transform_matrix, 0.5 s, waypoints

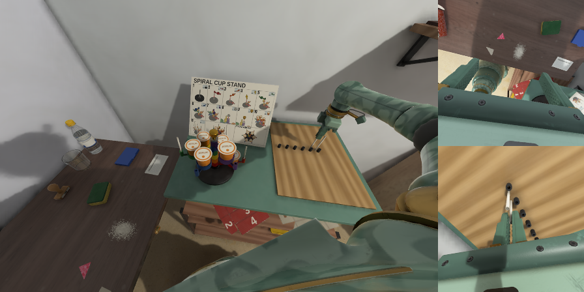R 413 -639 102, 0 0 -100, -71 71 0, 6. L 361 387 347, 0 0 -100, 89 -45 0, 110. Base. Camera 124 -28 577, 62 -24 -75, -36 -93 0
right matrix: -0.707 -0.707 0.000 0.413 -0.707 0.707 0.002 -0.639 -0.002 0.002 -1.000 0.102; gripper: 0.006
left matrix: 0.455 0.891 0.002 0.361 0.891 -0.455 -0.002 0.387 -0.001 0.003 -1.000 0.347; gripper: 0.110
base: 0.000 0.000 0.000

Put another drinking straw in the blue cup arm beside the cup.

right matrix: -0.708 -0.707 0.002 0.414 -0.707 0.708 0.001 -0.639 -0.002 0.000 -1.000 0.102; gripper: 0.014
left matrix: 0.455 0.891 0.003 0.361 0.891 -0.455 -0.002 0.387 0.000 0.004 -1.000 0.347
